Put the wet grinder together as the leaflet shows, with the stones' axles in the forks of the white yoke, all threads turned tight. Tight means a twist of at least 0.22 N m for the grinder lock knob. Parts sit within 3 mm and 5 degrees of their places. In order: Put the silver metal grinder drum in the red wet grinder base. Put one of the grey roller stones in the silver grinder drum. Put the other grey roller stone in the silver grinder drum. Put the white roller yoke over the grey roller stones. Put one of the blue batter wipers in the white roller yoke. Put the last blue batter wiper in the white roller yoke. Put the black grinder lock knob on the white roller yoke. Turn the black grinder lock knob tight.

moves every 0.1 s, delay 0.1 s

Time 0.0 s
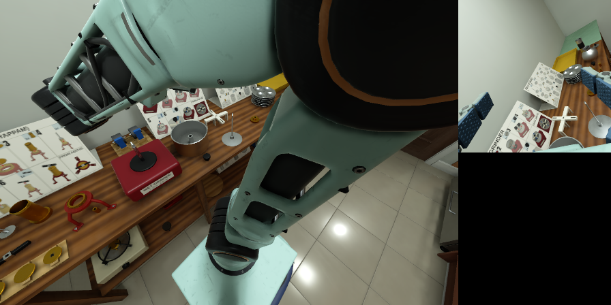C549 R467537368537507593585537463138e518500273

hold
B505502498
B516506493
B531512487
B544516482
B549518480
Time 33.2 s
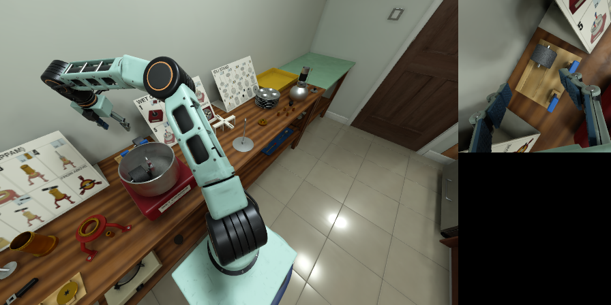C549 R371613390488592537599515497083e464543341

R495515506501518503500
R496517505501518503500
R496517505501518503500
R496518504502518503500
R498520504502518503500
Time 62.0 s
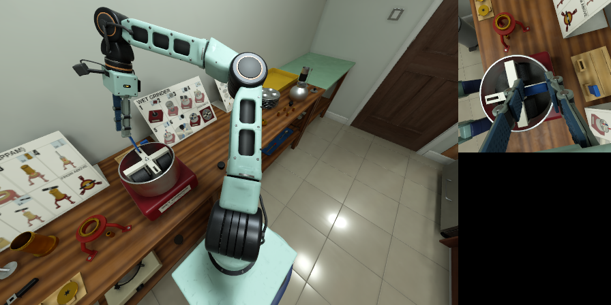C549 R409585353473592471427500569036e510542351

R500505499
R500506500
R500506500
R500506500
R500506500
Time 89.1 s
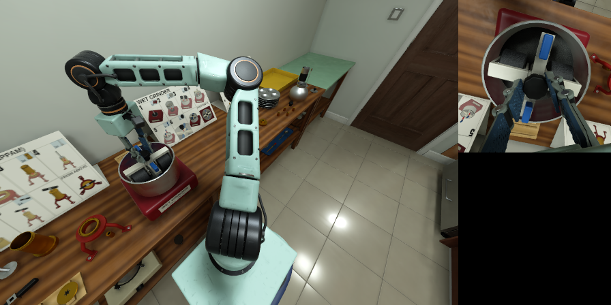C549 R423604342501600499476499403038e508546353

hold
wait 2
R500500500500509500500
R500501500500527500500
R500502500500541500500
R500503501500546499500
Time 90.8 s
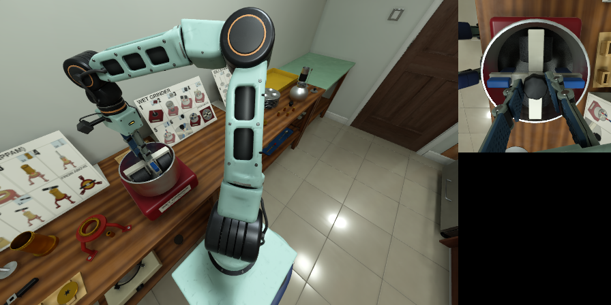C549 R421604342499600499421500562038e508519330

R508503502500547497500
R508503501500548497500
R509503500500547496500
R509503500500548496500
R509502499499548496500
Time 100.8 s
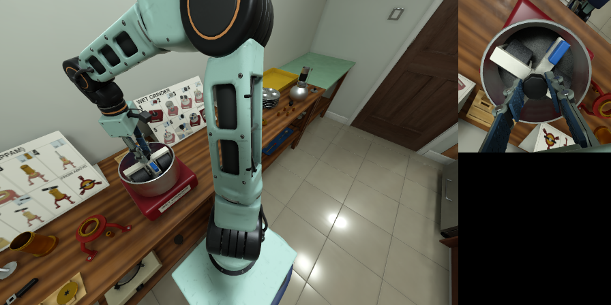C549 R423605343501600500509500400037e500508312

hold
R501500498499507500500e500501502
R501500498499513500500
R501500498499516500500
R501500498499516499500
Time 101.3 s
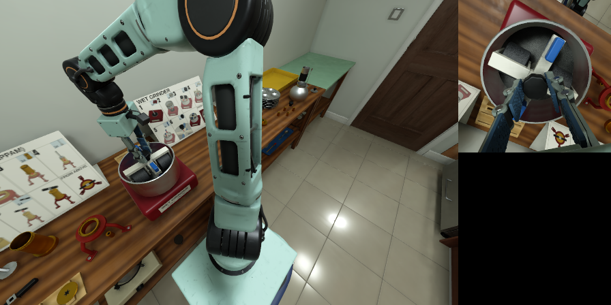C549 R423605342500600500494500400037e500507311

R501500499499510499500
hold
hold
R501500499499501500510
R501500499499496500500
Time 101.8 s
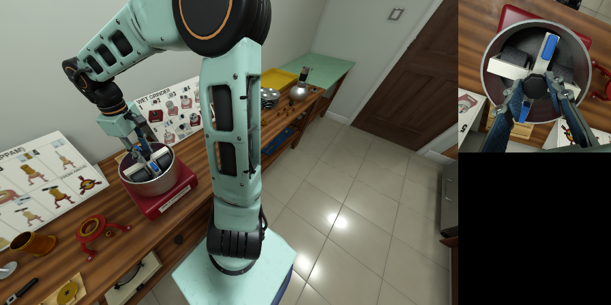C549 R423605342501600500485500401038e499507310

R501500499499477500500
R500500500499456500500e510509519
R500501501499446500500
R500500501499444501500
R500500500499444501500e512516528
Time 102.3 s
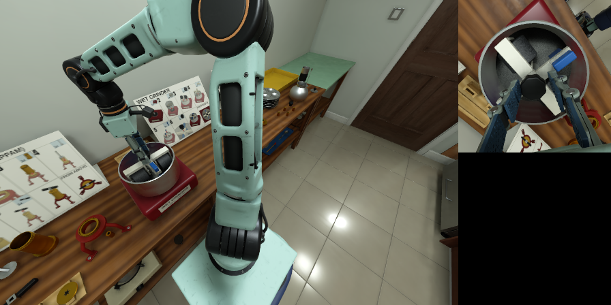C549 R423604342501600499557499418048e504511319

R500500499499444500500
R500500500499445500500
R500500499499445500500e509523529
R501500499499445501500
R501501499499444500500
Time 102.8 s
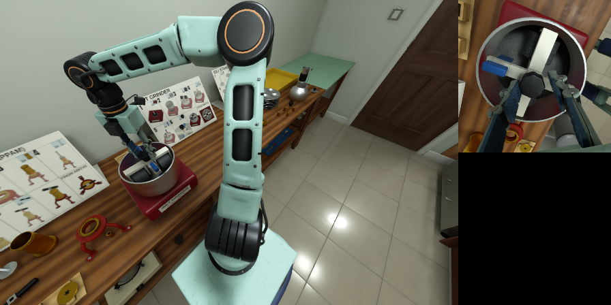C549 R423605342501600499600499508048e509523335

R500500500500444500500
R500500500500444500500e502527525
R500500500499444500500
R500501500499444500500
R500500500499444501500
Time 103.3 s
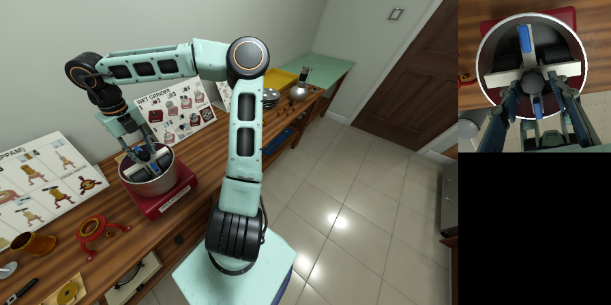C549 R423605342501600499542500591048e510537347

R500500500499445501500e497527518
R500500500500444500500
R499501500500445500500e494526515
R500500500500444500500
R500500500499444500500e497510505
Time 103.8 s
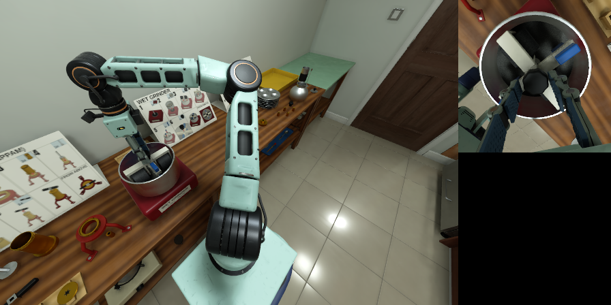C549 R423605342501600499443501582048e508550356

R500500499499445500500e499499499
R500500500500445500500e499501500
R500500500499444500500e500500500
R500500499499444500500e501495498
R500500499500444500500e501498500
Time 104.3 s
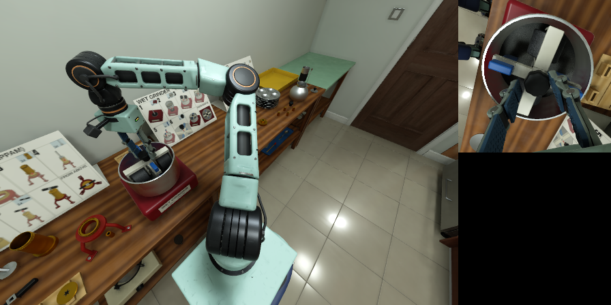C549 R423605342501600499400501492048e507550355

R500500499500444501500e501498499
R500500500499444500500e501501500
R501500500499448500479e500500500
R500500500500468500500
R500500500500493500500
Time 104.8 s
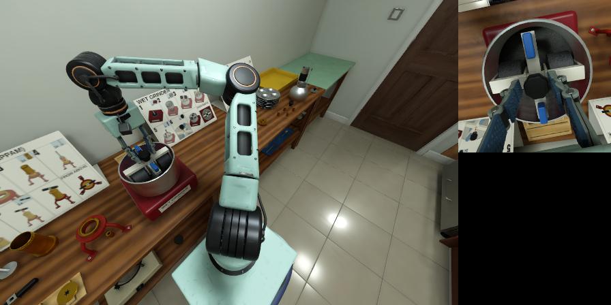C549 R423605342501600499444500417039e508550355

R501500501500522500500
R501500501501545500500
R501500501501556499500
R502500502500557499500
R503500502501558499500
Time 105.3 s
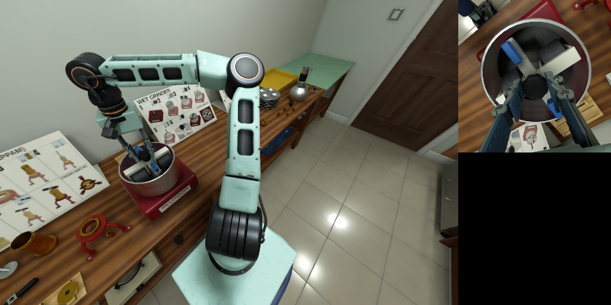C549 R422605342500600498403500475037e510540350

R503500503501558498500
R504500503501558498500
R505500503501557498500
R506500502501557497500
R507500502501558497500
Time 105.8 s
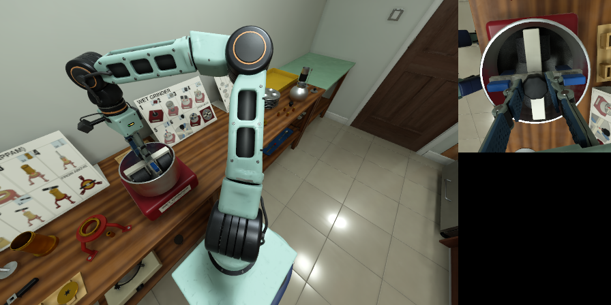C549 R421605342498600499430500571037e510526338

R507501501500558496500
R508501501500558496500
R508501500500557496500
R509501499499558497500
R509501498499557497500e492487480
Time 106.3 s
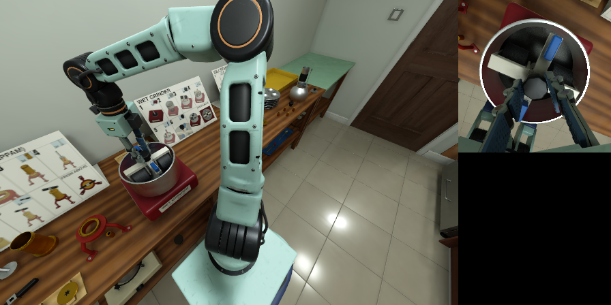C549 R421605343498600500527500596037e506514323

R508501497499557497500e496496493
R508500497499558497500e497498497
R508500496499557497500e498499498
R507500495498557497500e499501501
R507500495498557498500e499500501
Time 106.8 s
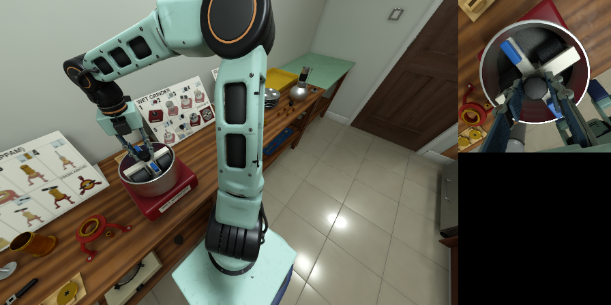C549 R422605343499600501597501525037e505512320

R506500495499557498500e499500500
R505500494499556498500e499501501
R504500494499557498500e499502502
R503500495499557498500e498500501
R502500495499557498500e495496494
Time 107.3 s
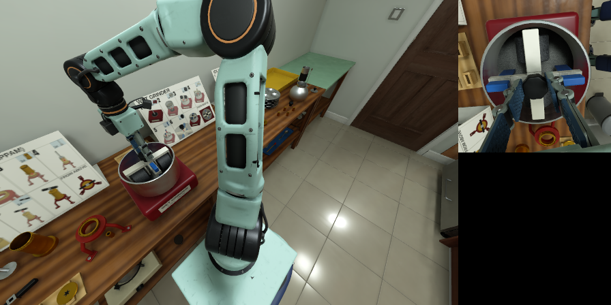C549 R422605343500600501570501428037e504512320

R502500496499557499500e491492485
R501500496499557499500e488490480
R501500497499553499500e488491481
R501500498499534499500
hold
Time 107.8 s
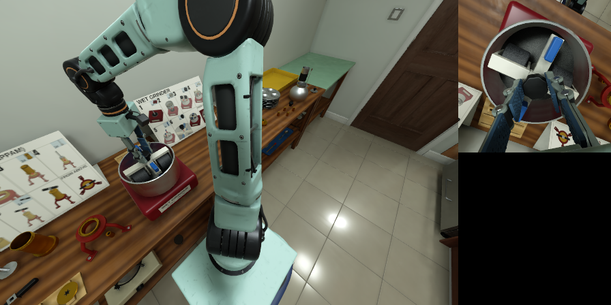C549 R423605343501600500487500401037e500507311

hold
hold
R501500499499501500510
R501500499499496500500
R501500499499477500500
R500500500499456500500
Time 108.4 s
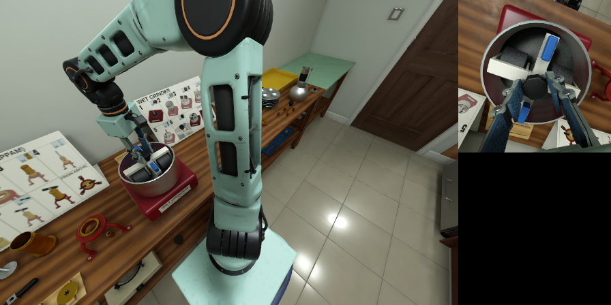C549 R423605342501600500492500400048e500507312

R500500500499446500500e511513527
R500500500499444500500
R500500501499445500500
R499500499499445500500
R499500499499444501500e510522530
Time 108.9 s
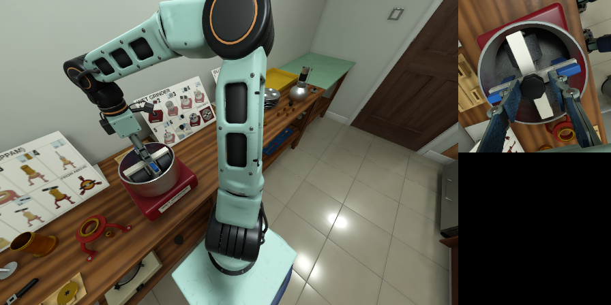C549 R423605342501600500579499439048e506515326

R500500499499444501500
R501501500499444500500
R501501499499444500500e504526526
R500500499499445500500
R500500500500444500500
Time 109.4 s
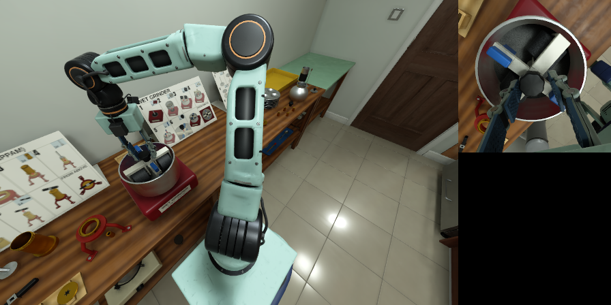C549 R423605342501600499592500539048e510528340

R500500500500444500500e500527523
R500500500499444500500
R500500501499445501500
R499500500499445501500e497526517
R500500500500444500500
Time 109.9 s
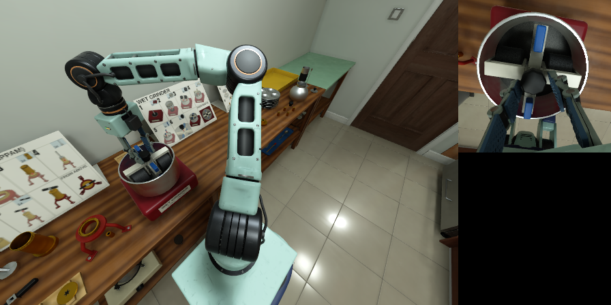C549 R423604342500600499513501599048e509543351

R500501500500445500500e494526515
R500501500500444500500e496516509
R500500500499444500500e497508504
R500499499499444500500e499500500
R500500500499444500500e499501501
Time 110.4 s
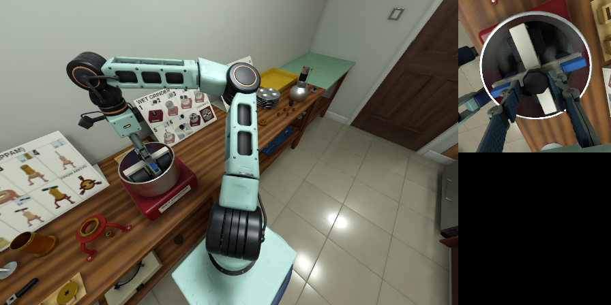C549 R423605342501600499421501561048e508550355

R500500500500445500500e499500500
R500500499499445500500e500499499
R501500499499444500500e500502501
R501500500499444500500e501500500
R500500500500444500500e500501501
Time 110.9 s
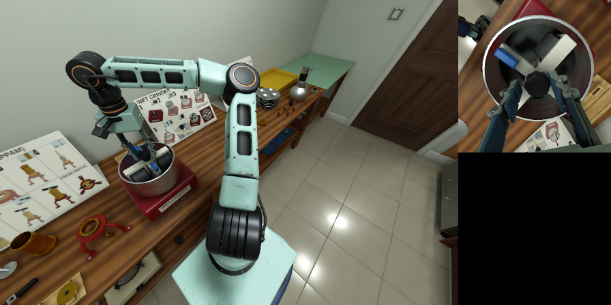C549 R423605342501600499408501462048e507550356

R500500500500448501479e500500500
R500500500499468500500
R500500500500494500500
R501500500501523500500
R501500501501545500500
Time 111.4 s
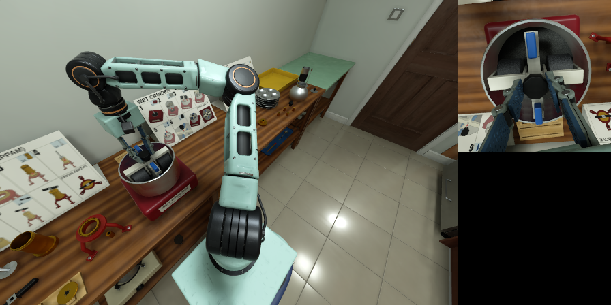C549 R423605342501600499440500420038e508549355

R501500501500554499500
R502500502500557499500
R503500502501557499500
R503500502501558498500
R504500503501558498500
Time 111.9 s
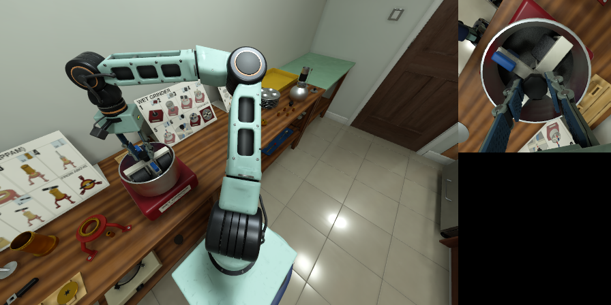C549 R422605342500600499400500506038e510535346

R505500502501557498500
R506500502501558497500
R506501502501558497500
R507501501500558497500
R508501501500558497500
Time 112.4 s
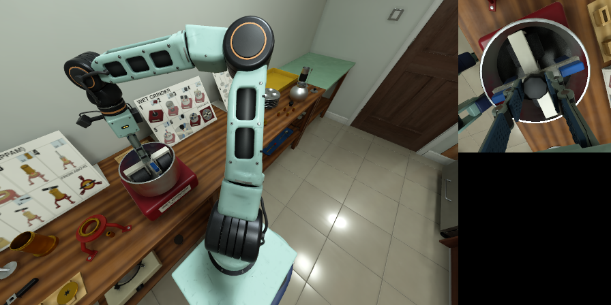C549 R421605342498600499455500589038e509521333

R508501500500558496500
R508501499499558496500
R508501498499557497500e492487480
R508501497499557497500e495492488
R508500497499557497500e498497495
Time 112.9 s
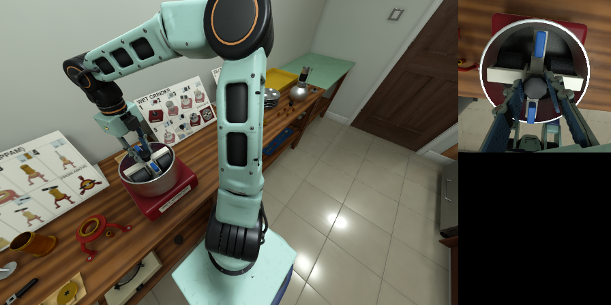C549 R421604343499600500556501583038e505512321

R508500496499557497500e500500501
R507500496499558497500e499500501
R506500495499558498500e499499500
R506500495499557498500e499501501
R505500495499556498500e499502502
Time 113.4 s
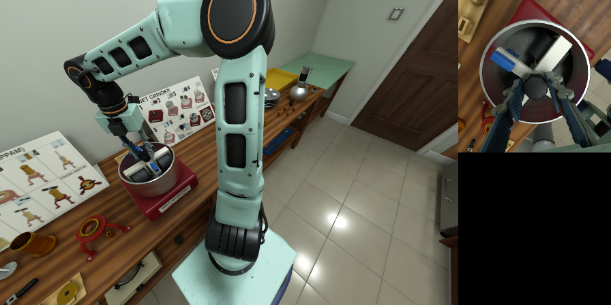C549 R422605343499600501600501493038e505512320

R504500495499557498500e498501500
R503500495498557498500e498500501
R503500495498557498500e496497496
R502500496499557498500e492493487
R501500496499557498500e488491481
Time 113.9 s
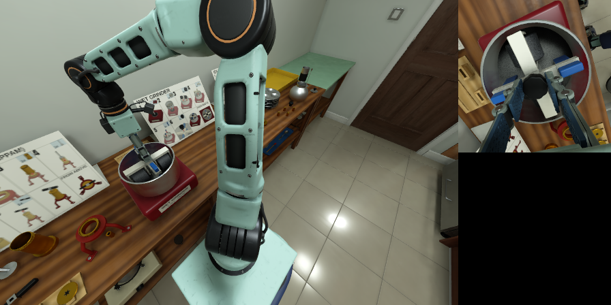C549 R422605343500600501545501411038e503510316

R501500497499553499500e488491481
R501500498499534499500
hold
R501500499499503500500
hold
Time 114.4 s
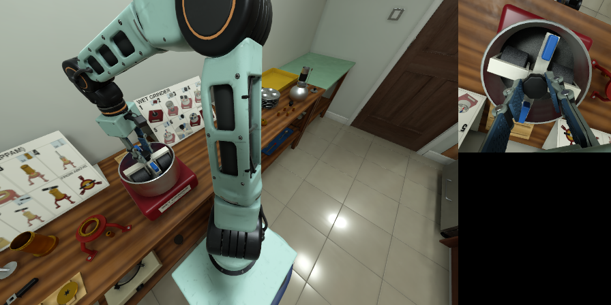C549 R423605342501600500486500401038e500507311

hold
R501500499499500500510
R501500499499496500500
R501500499498476500500
R500500500499456500500
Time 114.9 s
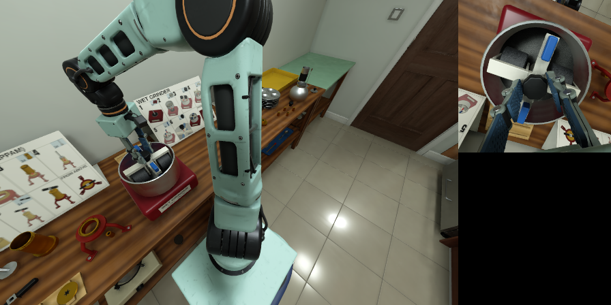C549 R423605342501600500492500400048e500508313

R500500501499447500500e512513525
R499500500499444501500
R500500501499444501500
R500500500499444500500e510519529
R500500499499445500500
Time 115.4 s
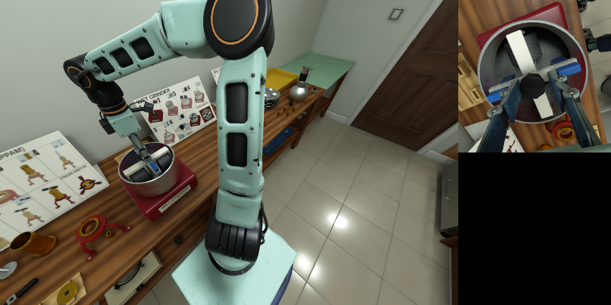C549 R423604342501600499580499440048e506516327

R500501499499445500500
R500500499499444500500e507525528
R501500499499444500500
R501500499499444501500
R500500499500444501500e502526523
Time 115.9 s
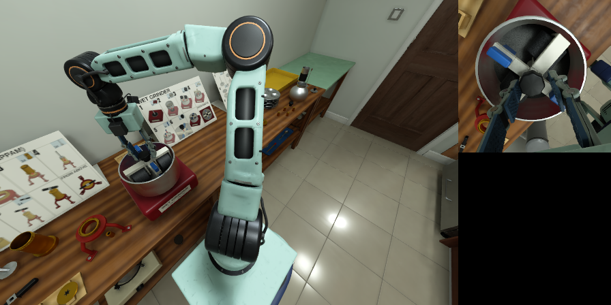C549 R423605342501600499592499539048e510529341

R500500500500445501500
R499501501499444500500
R500501500499444500500e496527519
R499500500500448500479
R500500500500468500500
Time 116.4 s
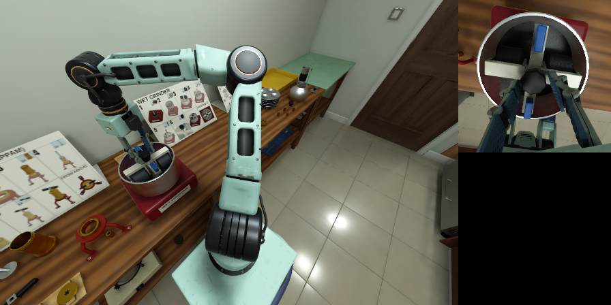C549 R423605342501600499513501599048e509543351

R500500500500493500500
R500500499500522500500e502491495
R500500499500545500500
R500500499500555499500
R500500500501556499500e501475481
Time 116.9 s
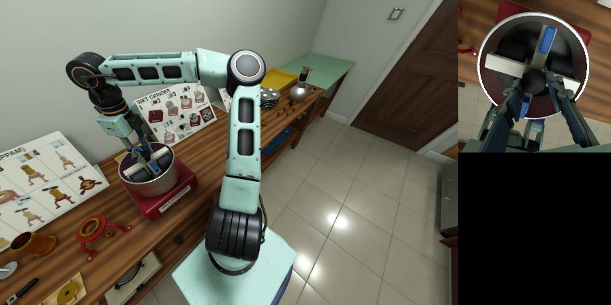C549 R423605342500600499538501593038e510537347

R501500501501556499500
R501500501501557499500
R502501502501557498500e497473476
R502501502501556498500
R503501502501556498500
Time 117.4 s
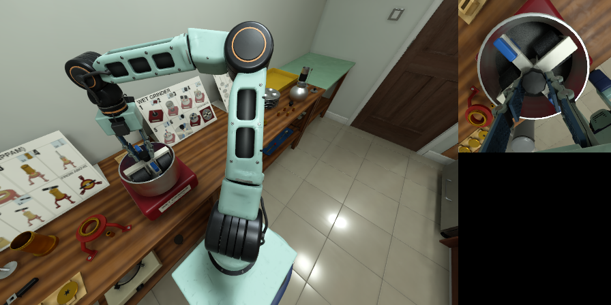C549 R422605342499600498599501514038e509523336

R504501503501554497500e492477473
R505501503501543497500e492484479
R506501502501530497500e493489485
R506501502501520497500
R507501502500513497500
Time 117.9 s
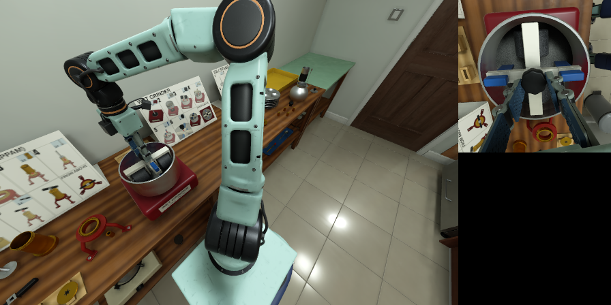C549 R421604342498600499580501440038e507515325

R507501502500507497500
hold
hold
R507501502500506497500
R507501502500512497500
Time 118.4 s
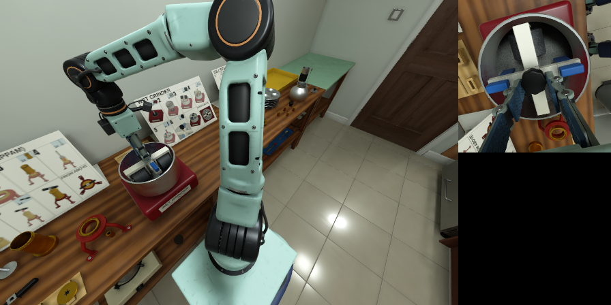C549 R421604342498600499574501432038e506514324

R508501502500514497500
R508501502500513497500
R508501501500508497500
hold
hold
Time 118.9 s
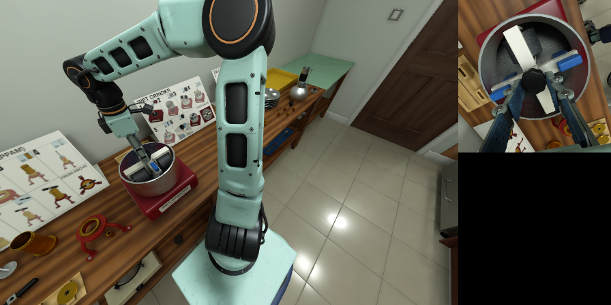C549 R421604342498600500559501419038e505512321

R508501501500505497500
R508501501499511497500
R508501501499513497500
R508501501500512497500
hold
